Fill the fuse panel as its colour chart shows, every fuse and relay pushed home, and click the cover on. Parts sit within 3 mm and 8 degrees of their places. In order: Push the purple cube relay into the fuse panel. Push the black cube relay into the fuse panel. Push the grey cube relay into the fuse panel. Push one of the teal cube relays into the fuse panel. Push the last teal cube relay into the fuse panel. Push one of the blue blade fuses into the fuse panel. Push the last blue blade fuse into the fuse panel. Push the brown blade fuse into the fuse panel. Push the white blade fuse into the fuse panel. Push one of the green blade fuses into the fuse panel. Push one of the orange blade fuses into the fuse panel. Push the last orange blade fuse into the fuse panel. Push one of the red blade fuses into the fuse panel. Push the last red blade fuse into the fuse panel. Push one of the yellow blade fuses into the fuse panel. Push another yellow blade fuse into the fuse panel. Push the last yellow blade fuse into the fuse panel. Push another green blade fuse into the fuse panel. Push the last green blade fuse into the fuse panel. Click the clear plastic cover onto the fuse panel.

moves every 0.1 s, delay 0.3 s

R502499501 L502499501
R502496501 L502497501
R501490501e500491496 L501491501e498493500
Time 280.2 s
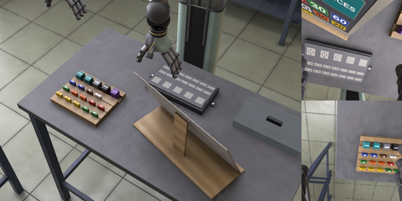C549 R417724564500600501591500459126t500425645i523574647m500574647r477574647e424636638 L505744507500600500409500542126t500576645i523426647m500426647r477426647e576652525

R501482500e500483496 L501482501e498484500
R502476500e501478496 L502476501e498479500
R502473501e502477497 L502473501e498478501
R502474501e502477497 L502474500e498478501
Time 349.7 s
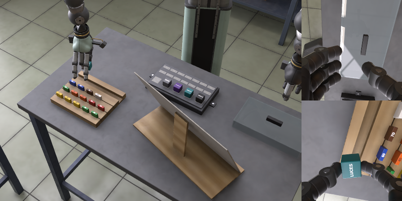C549 R434776543501600496478497402023t500478645i523584643m500519646r477582643e421670610 L620754482504600506445507417029t500524645i523477647m500477647r477477647e658652533

R527498498500471500500r500499500
R527499499500471500500m500489496
R527499499500471500500
R526499499500472500500e505496481
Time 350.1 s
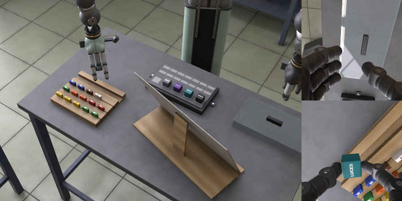C549 R447776542502600497528497404023t500478645i523584643m500519647r477578645e422670606 L620755482504600506445507417029t500524645i523477647m500477647r477477647e658652533

R527499499500471500500e506498481
R527498499499471500500e506500482
R526499499500471500500e507498480
R526499498500471500500
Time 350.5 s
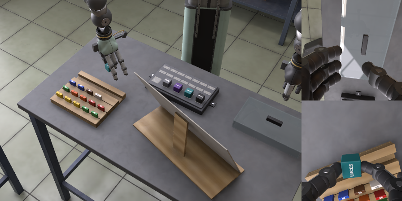C549 R458776541503600499566497425023t500478645i523581644m500519647r477577645e424669599 L620754482504600506445507417029t500524645i523477647m500477647r477477647e658652533

R527499499500472500500
R527499500500471500500
R526499499500471500500
R526499499500472500500
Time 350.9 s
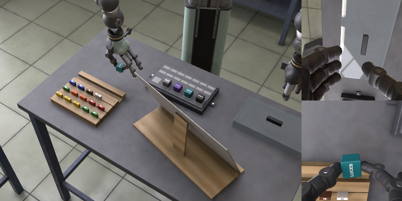C549 R469776540504600500592496461023t500478645i523581644m500519647r477577645e426669591 L620754482504600506445507417029t500524645i523477647m500477647r477477647e658652533

R527499499500471500500e513497476
R526499499500471500500e515495475
R526499499500471500500
R527499498500471500500
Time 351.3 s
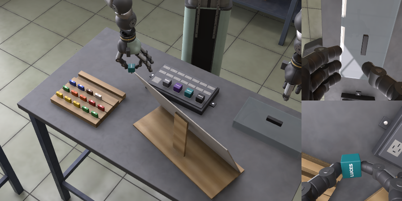C549 R481776540504600502600496504023t500478645i523581644m500519647r477577645e431669582 L620755482504600506445507417029t500524645i523477647m500477647r477477647e658652533

R526499499500472500500
R526499499500472500500t500510497i500500499m500486495r500502499
R524501499500474500500t500519493i500502499m500473488r500505498
R520504500500478500500t500528486i500501499m500461477
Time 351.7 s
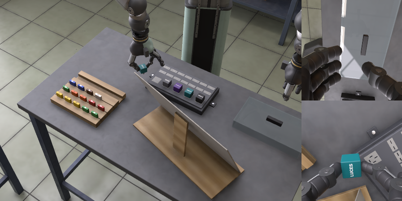C549 R492776539503600504588496547023t500478645i523581644m500519647r477577645e437667572 L620754482503600506445507417029t500524645i523477647m500477647r477477647e658652533

R514508500500484500500t500528486i500499500m500459476r500501500
R510512500500489500500t500528486m500459475r500498501
R505515501i500497501m500458475r500497501
R501515501499498500500e506507495
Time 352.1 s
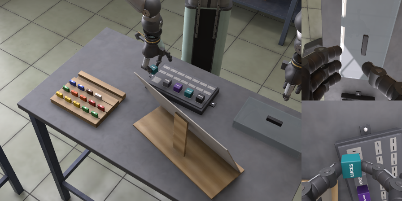C549 R502777538501600505563496577021t500479645i523583643m500519646r477581644e445668564 L620755482503600506445507417029t500524645i523477647m500477647r477477647e658652533

R499509501
R500502501
hold
hold
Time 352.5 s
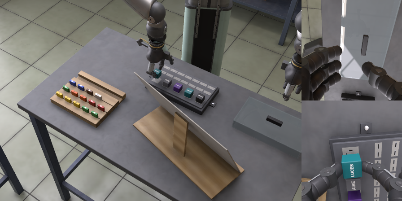C549 R505783538500600505555496584021t500480644i523579644m500519646r477579645e448671560 L620755482503600506445507417029t500524645i523477647m500477647r477477647e658652533

hold
hold
Ri500499501r500499501
R499499502
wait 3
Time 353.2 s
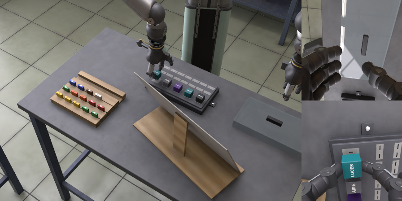C549 R505784538501600504555496584021t500480644i523579645m500519646r477578645e448671560 L620755482503600506445507417029t500524645i523477647m500477647r477477647e658652533

R500500501501500499500
R500500501502501499500
R500502501
R500504500
R500505501
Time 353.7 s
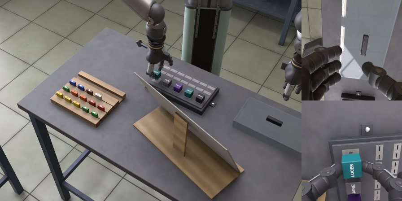C549 R505784538501600504555496584021t500480644i523578645m500519646r477578645e448671561 L620755482503600506445507417029t500524645i523477647m500477647r477477647e658652533

R500504501
R500504501
R500504501
R500504501
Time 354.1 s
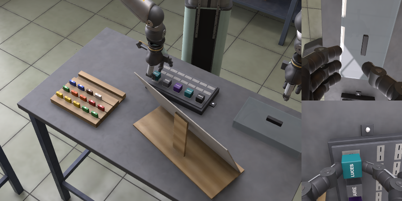C549 R505785538501600506555494583021t500480644i523578645m500519646r477578645e448672560 L620755482503600506445507417029t500524645i523477647m500477647r477477647e658652533

hold
hold
R499504501
R499507502
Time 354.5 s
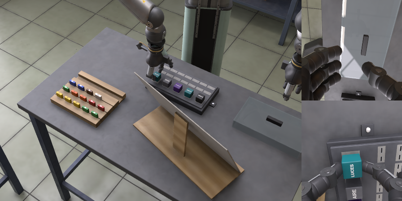C549 R505787538502600506555494583021t500480644i523578645m500519646r477578645e449673560 L620754482503600506445507417029t500524645i523477647m500477647r477477647e658652533

R499509502
R499511502
R499512501
R499510502
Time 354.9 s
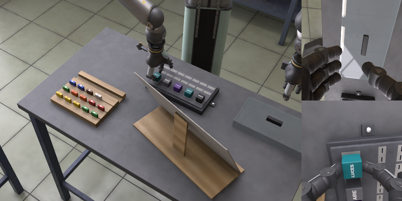C549 R505788538502600506555494583021t500481644i523578645m500519646r477578645e449674560 L620755482503600506445507417029t500524645i523477647m500477647r477477647e658652533

R499510502
Rt500520492m500466484
R500505502t500507498m500487497
R500501502t500499500m500500501
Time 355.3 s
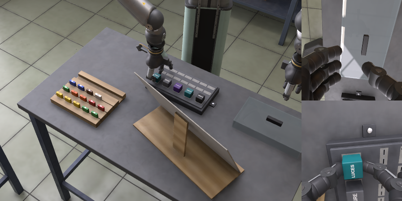C549 R505789538502600506555494583020t500481643i523578645m500519646r477578645e449675560 L620754483503600506445507417029t500524645i523477647m500477647r477477647e658652533

R500499502
R500498502m500500499
R500497502t500499500m500500499
R500496502t500498500m500502499
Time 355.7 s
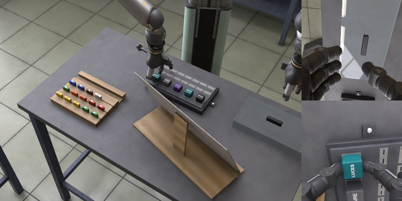C549 R505789538502600506555494583024t500480644i523578645m500521647r477578645e449675560 L620755482503600506445507417029t500524645i523477647m500477647r477477647e658652533

R500490502t500494500i500508496m500505499r500508496
R499484501t500493501i500514492m500505500r500514492
R493481500500500499500t500493501i500519488m500503501r500517489
R484481500t500500501i500519487m500499501r500519486e489486510
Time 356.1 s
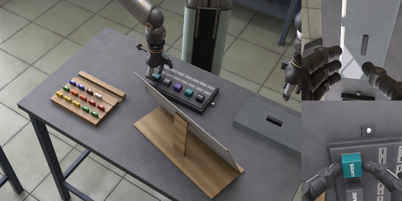C549 R505788538501600506555494583027t500477644i523578645m500523646r477578645e448674560 L620754482503600506445507417029t500524645i523477647m500477647r477477647e658652533

R472486500t500505500m500494500r500514490e485487515
R462491500t500510500m500491500
R453496499501500499500t500504500m500495500
R446498498t500504500m500495500
